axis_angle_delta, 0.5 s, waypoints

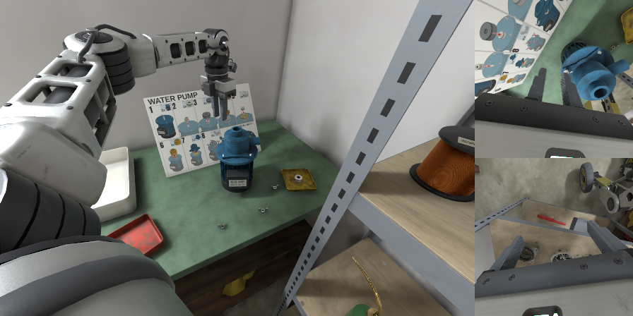R 13 -456 46, 0 0 -100, 0 100 0, 110. L 522 466 236, 0 -1 -100, -9 -100 1, 27. Base. Head 39 39. Camera 107 54 520, 60 49 -63, 63 -78 0

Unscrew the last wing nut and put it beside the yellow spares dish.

right position: 0.0 0.0 0.0
left position: -0.4 0.2 -5.4; rotation: 0.28 -0.05 0.96 1.0
base: 0.0 0.0 0.0
